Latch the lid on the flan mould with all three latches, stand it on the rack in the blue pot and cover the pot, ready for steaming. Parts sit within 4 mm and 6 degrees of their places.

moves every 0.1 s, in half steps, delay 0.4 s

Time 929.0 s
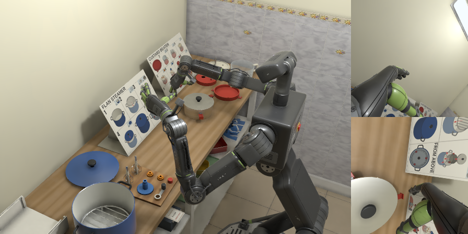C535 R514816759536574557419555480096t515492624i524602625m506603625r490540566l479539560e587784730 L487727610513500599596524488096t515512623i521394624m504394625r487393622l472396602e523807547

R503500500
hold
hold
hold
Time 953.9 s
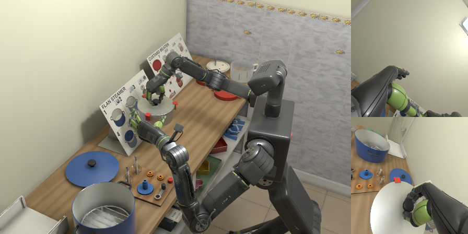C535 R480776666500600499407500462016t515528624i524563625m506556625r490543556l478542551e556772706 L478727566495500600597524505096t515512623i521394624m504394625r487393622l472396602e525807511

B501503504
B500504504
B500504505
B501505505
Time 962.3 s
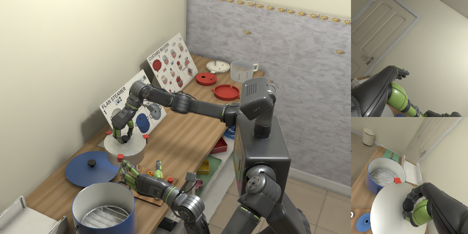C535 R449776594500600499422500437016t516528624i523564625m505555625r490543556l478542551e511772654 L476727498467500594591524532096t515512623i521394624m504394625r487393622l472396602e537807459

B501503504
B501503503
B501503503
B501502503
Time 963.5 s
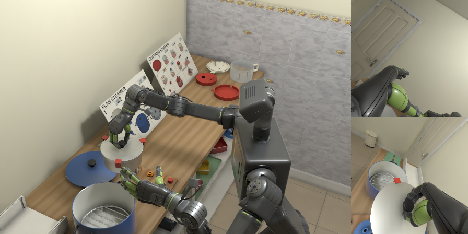C535 R447776586500600499424500435016t515528624i524563625m505555625r490543556l478542551e507772647 L477727491464500593590524535096t515512623i521394624m504394625r487393622l472396602e539807454

B515533540
R498494480503500500500 B516535543
B513527534
Rt501520494i498487496 B506513516
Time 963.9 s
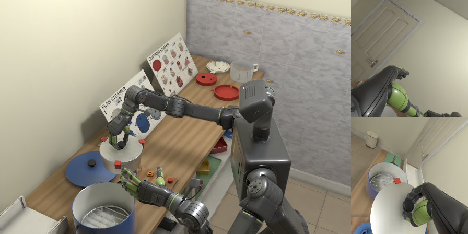C535 R446776582500600499425499433016t515528624i524563625m505555625r490543556l478542551e505772645 L478727488462501592590525537096t515512623i521394624m504394625r487393622l472396602e539807451

hold
R512488537
hold
hold
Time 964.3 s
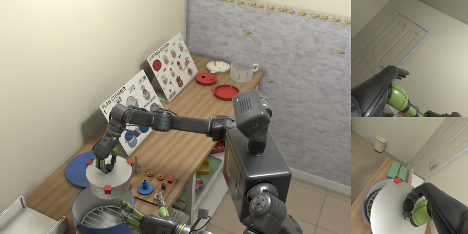C535 R438777547501600501433501425016t515528624i524564626m505555625r490543556l478542551e490772621 L479729457452499588585523547096t515512623i521394624m504394625r487393622l472396602e547807433

hold
hold
hold
hold
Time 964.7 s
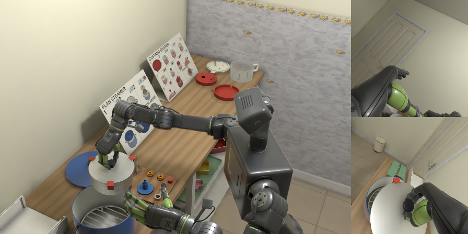C535 R440776555500600499433500426016t514528624i524563625m505555625r490543556l478542551e491772621 L482726465452501588585526546096t515512623i521394624m504394625r487393622l472396602e547807432

hold
R503492505
L502498501
hold
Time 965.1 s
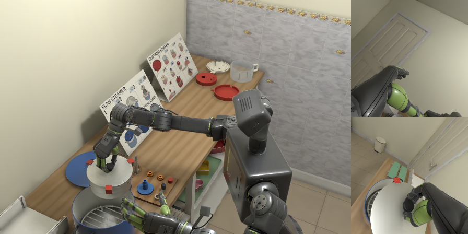C535 R439776550501600500433500426016t514528624i524563625m505555625r490543556l478542551e490772620 L481728460452500588585524547096t515512623i521394624m504394625r487393622l472396602e547807432

hold
hold
hold
hold
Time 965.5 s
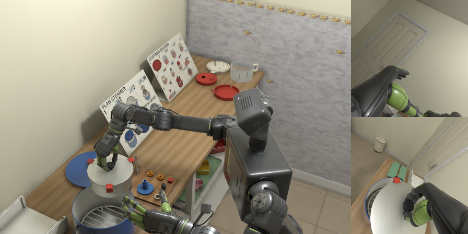C535 R439776552500600500433500426016t514528624i524563625m505555625r490543556l478542551e490772620 L481727462452500588585525546096t515512623i521394624m504394625r487393622l472396602e547807432

hold
Rt502520494i498487495m500494497
hold
hold
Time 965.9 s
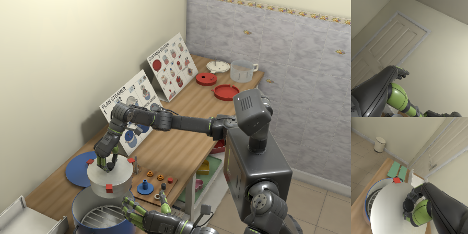C535 R439776551500600500433500426016t514528624i524563625m505555625r490543556l478542551e490772620 L481727461452500588585524546096t515512623i521394624m504394625r487393622l472396602e547807432

hold
hold
hold
hold
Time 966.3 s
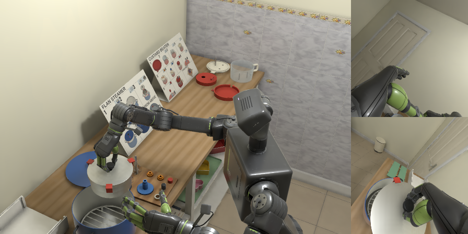C535 R439776551500600500433500426016t514528624i523563625m505555625r490543556l478542551e490772620 L481727461452500588585524546096t515512623i521394624m504394625r487393622l472396602e547807432

hold
hold
hold
hold
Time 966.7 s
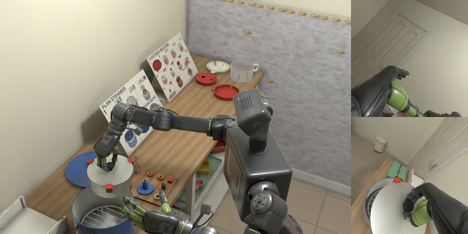C535 R439776551500600500433500426016t514528624i523563625m505555625r490543556l478542551e490772620 L481727461452500588585524546096t515512623i521394624m504394625r487393622l472396602e547807432

hold
hold
hold
R488498503
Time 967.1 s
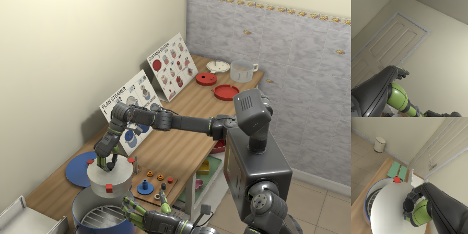C535 R439776551500600500433500426016t514528624i523563625m505555625r490543556l478542551e490772620 L481727461452500588585524546096t515512623i521394624m504394625r487393622l472396602e547807432

R470506502
R460514499
R458516495
R465514493499502502500
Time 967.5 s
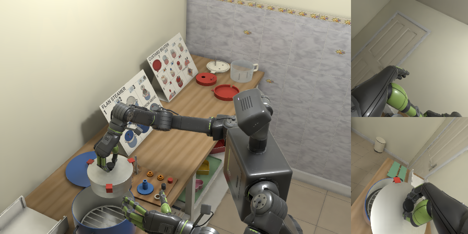C535 R439776551500600500433500426016t514528624i523563625m505555625r490543556l478542551e490772620 L481727461452500588585524546096t515512623i521394624m504394625r487393622l472396602e547807432

R477508490
R491502495
hold
hold
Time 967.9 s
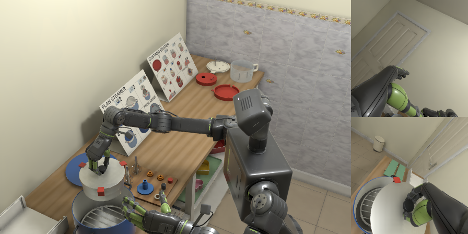C535 R430781551501600500433500426016t514528624i523563625m505555625r490543556l478542551e489772616 L481727461452500588585524547096t515512623i521394624m504394625r487393622l472396602e547807432

hold
hold
hold
hold
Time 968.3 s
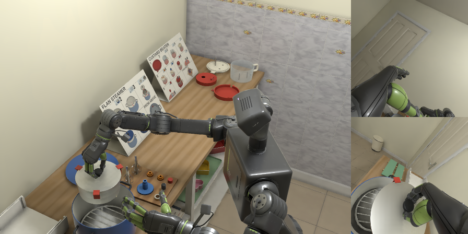C535 R427783549500600500432500426016t514528624i523563625m505555625r490543556l478542551e489772614 L481727461452500588585524546096t515512623i521394624m504394625r487393622l472396602e547807432

hold
Rt503520494i498487496
hold
hold
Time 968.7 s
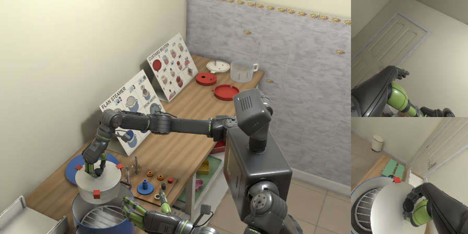C535 R427783550500600499432500426016t514528624i523563625m505555625r490543556l478542551e489772614 L481727461452500588585524547096t515512623i521394624m504394625r487393622l472396602e547807432

hold
hold
hold
R508492486
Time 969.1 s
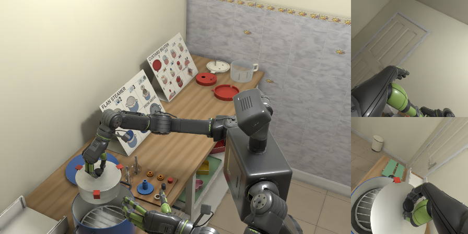C535 R427783549500600499432500426016t515528624i523563625m505555625r490543556l478542551e489772614 L481727461452500588585524546096t515512623i521394624m504394625r487393622l472396602e547807432

R515494468500502500500
R520496452
R521502448500502500500
R519526456500502500500
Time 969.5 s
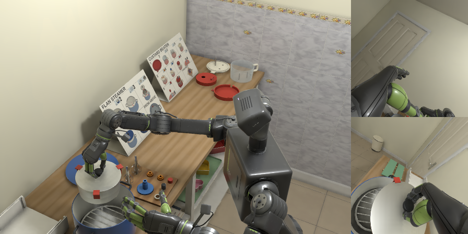C535 R427783549500600499432500427016t515528624i523563625m505555625r490543556l478542551e489772614 L481727461452500588585524546096t515512623i521394624m504394625r487393622l472396602e547807432

R514554473
R507570491
R504572501
R502572504
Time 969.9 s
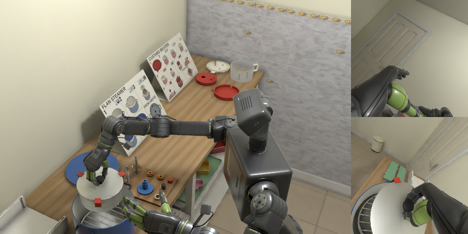C535 R430784540500600500432500427016t515528624i523563625m505555625r490543556l478542551e488773609 L481727461452500588585524547096t515512623i521394624m504394625r487393622l472396602e547807432

R503568502499500502500e511538511
R504558501e510530510
R503550502e508526506
R503536502e506520502
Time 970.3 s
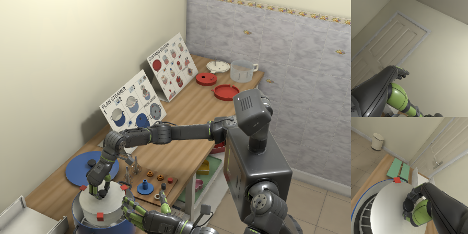C535 R432801536501600500431500428016t515528624i524563625m505555625r490543556l478542551e489782609 L481727461452500588585524546096t515512623i521394624m504394625r487393622l472396602e547807432

R503522502
R504508501
hold
hold
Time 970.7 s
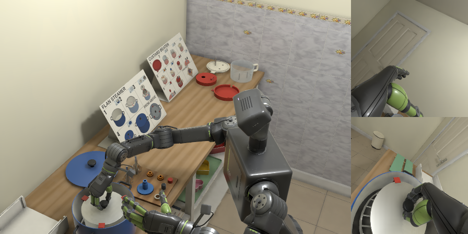C535 R431815536500600500431500428016t515528624i523563625m505555625r490543556l478542551e491789612 L481727461452500588585524546096t515512623i521394624m504394625r487393622l472396602e547807432

hold
Ri498486495
hold
hold
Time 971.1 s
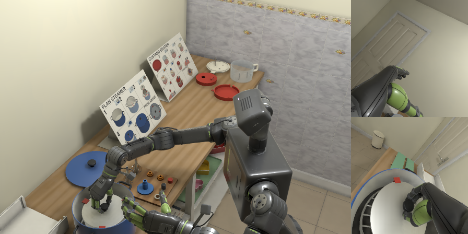C535 R432818536500600500431500428016t515528624i523563625m505555625r490543556l478542551e492792612 L481727461452500588585524547096t515512623i521394624m504394625r487393622l472396602e547807432

hold
hold
R502490501
hold
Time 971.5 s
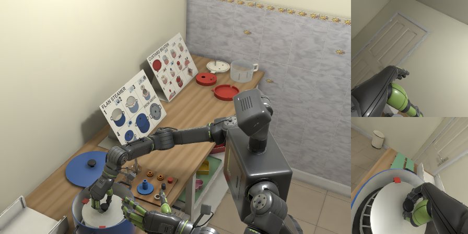C535 R432818536500600500431500428016t515528624i524563625m505555625r490543556l478542551e492792612 L481727461452500588585524547096t515512623i521394624m504394625r487393622l472396602e547807432

hold
hold
R502494504
R502498507
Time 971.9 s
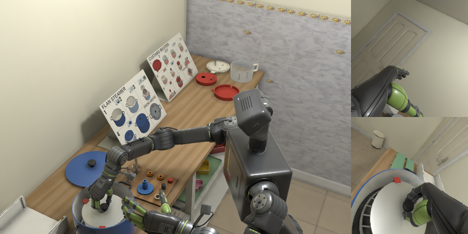C535 R431818536500600500431500428016t515528624i524563625m505555625r490543556l478542551e492791612 L481727461452500588585524546096t515512623i521394624m504394625r487393622l472396602e547807432

R504504508
R503508505
R502508504
hold
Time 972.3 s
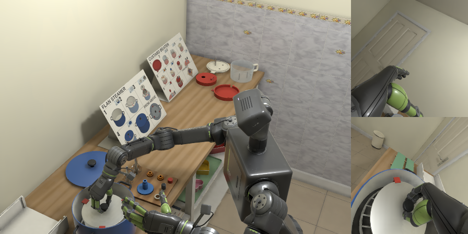C535 R431818536500600500431500428016t515528624i524563625m505555625r490543556l478542551e492791612 L481727461452500588585524546096t515512623i521394624m504394625r487393622l472396602e547807432

R503498502
hold
hold
hold
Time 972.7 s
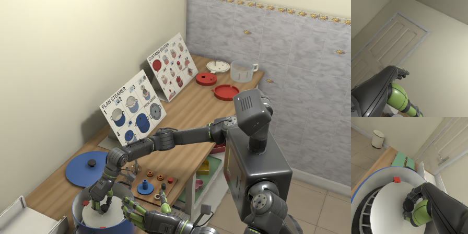C535 R431820537500600500431500428016t515528624i524563625m505556625r490543556l478542551e493793612 L481727461452500588585524546096t515512623i521394624m504394625r487393622l472396602e547807432

hold
hold
hold
R503500502t502515496i498490497m500496498
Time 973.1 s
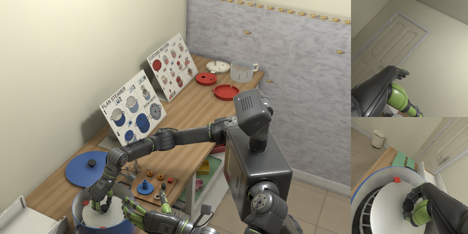C535 R431820537500600500431500428016t515528624i524563625m505555625r490543556l478542551e493793612 L481727461452500588585524547096t515512623i521394624m504394625r487393622l472396602e547807432

Rt501505499i499497499m500498499
R502498504t500499500i500501500m500501500
Rt500496500i500503500m500503500
R500496503t500495500i500505500m500505500
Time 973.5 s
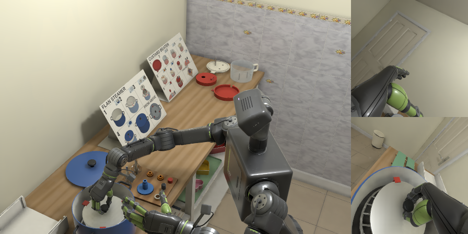C535 R432820537500600500431500428016t515528624i524563625m505555625r490543556l478542551e493793612 L481727461452500588585524547096t515512623i521394624m504394625r487393622l472396602e547807432

Rt500487500i500514500m500518499r500498504l500498504
R502494501i500515500m500522499r500499504l500499503
Rt501495500i500507500m501516500r500498507l501498506
R503494502t501501500i500499500m501505500l501500503
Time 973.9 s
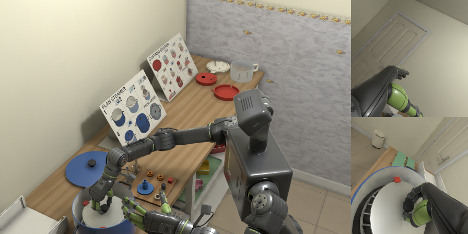C535 R432820537500600500431500428020t514526624i524565625m505557625r490543556l478542551e493793612 L481727461452500588585524547096t515512623i521394624m504394625r487393622l472396602e547807432

Rm501498500r500500504l500500503
Rt500502500m500497500r500500502l500500502
Rr500500502
hold
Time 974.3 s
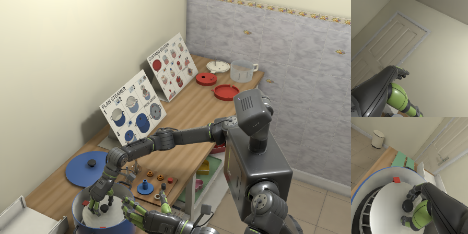C535 R431820537500600500431500428048t515516624i524578625m506578625r490541561l478540556e493793612 L481727461452500588585524546096t515512623i521394624m504394625r487393622l472396602e547807432

Rr500500502l500500501
hold
R502494501t500497500i500503500m500503500
R502476501l501499501
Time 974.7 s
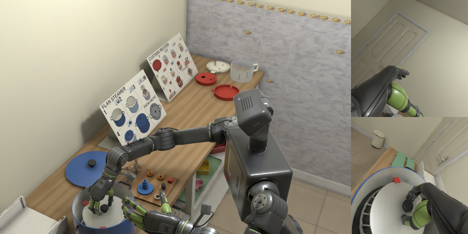C535 R432820537500600500431500428042t515518624i524575625m506575625r490541565l478540558e493793612 L481727461452500588585524546096t515512623i521394624m504394625r487393622l472396602e547807432

R502454504500502500500t500494500i500506500m500506500
R499430514500506500500t500496500
R493418528500512500500
R487428556500522500500
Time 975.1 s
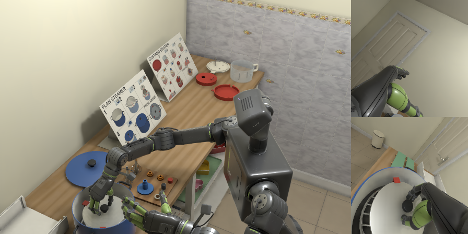C535 R432819537500600500431500428044t515517624i524576625m506576625r490541566l478540559e493792612 L481727461452500588585524546096t515512623i521394624m504394625r487393622l472396602e547807432

R480448584498530499500
R474470601498532499500
R472486607498532499500e516488558
R473502606500530500500
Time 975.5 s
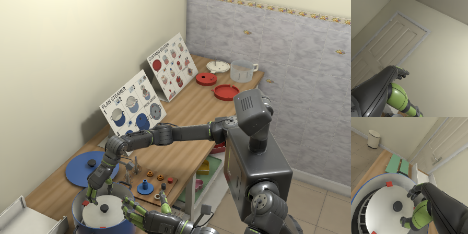C535 R430804541500600500426500432054t515513624i524581625m506581625r490541566l479539560e491786613 L481727461452500588585524547096t515512623i521394624m504394625r487393622l472396602e547807432

R473510606500528500500
R474520604500526500500
R473526603500524500500
R475532600500522500500
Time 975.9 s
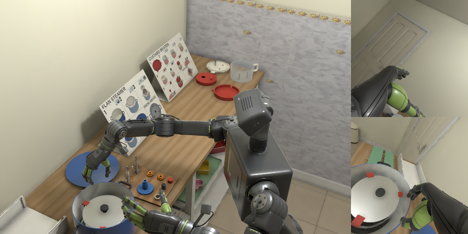C535 R425799562500600498412500452054t515513624i524581625m506581625r490541566l479539560e493783623 L481727461452500588585525546096t515512623i521394624m504394625r487393622l472396602e547807432

R475534600500524500500
R476538598500524500500
R476542598500522500500
R477544594500522500500
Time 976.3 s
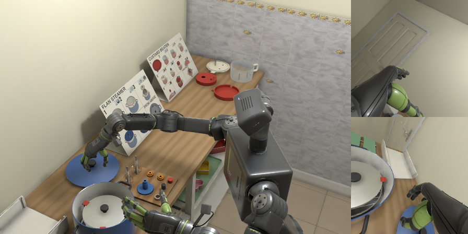C535 R419804584500600498405500469054t515513624i524581625m506581625r490541566l479539560e497784634 L481727461452500588585525546096t515512623i521394624m504394625r487393622l472396602e547807432

R477546591500522500500
R479548585499522502500
R482544575499518502500
R487534559500514500500e502498504
